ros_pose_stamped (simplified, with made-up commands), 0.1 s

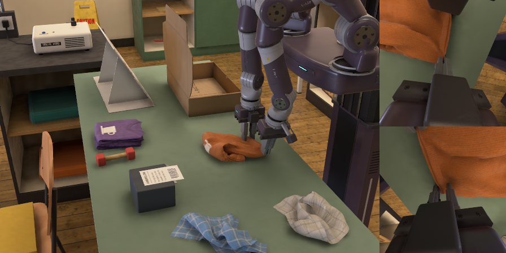R 275 -41 16, 1 -1 -100, 100 -1 1, 19. L 264 82 31, 7 -28 -96, -100 -2 -6, 3. Base. Camera 861 1288 815, -24 -85 -47, -96 27 -1
right_pose: {position: {x: 0.2752, y: -0.0413, z: 0.0156}, orientation: {x: 0.712, y: 0.702, z: -0.001, w: 0.007}}
right_gripper: {position: 0.0192}
left_pose: {position: {x: 0.2638, y: 0.0823, z: 0.0310}, orientation: {x: 0.703, y: -0.696, z: 0.124, w: 0.077}}
left_gripper: {position: 0.0027}
base: {forward: 0.0000, left: 0.0000, turn_left: 0.000}

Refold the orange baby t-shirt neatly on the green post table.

right_pose: {position: {x: 0.2769, y: -0.0414, z: 0.0144}, orientation: {x: 0.713, y: 0.701, z: -0.002, w: 0.006}}
right_gripper: {position: 0.0162}
left_pose: {position: {x: 0.2639, y: 0.0824, z: 0.0310}, orientation: {x: 0.703, y: -0.696, z: 0.124, w: 0.077}}
left_gripper: {position: 0.0018}
